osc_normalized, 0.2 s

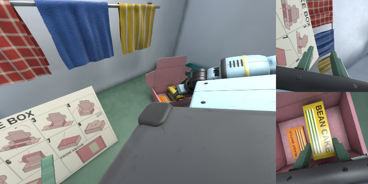R 187 -602 858, 30 -32 -90, -71 -70 2, 50. L 398 1 993, 74 -48 47, -61 -16 78, 41. Base. Head -57 41. Camera 172 -71 1283, 41 -63 -66, -84 -54 0

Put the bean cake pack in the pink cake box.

[0.014, -0.009, -0.128, -0.042, -0.012, -0.003, 0.28, 0.000, 0.000, 0.000, 0.000, 0.000, 0.000, 0.26, 0.000, 0.000, 0.000, 0.000, 0.000]
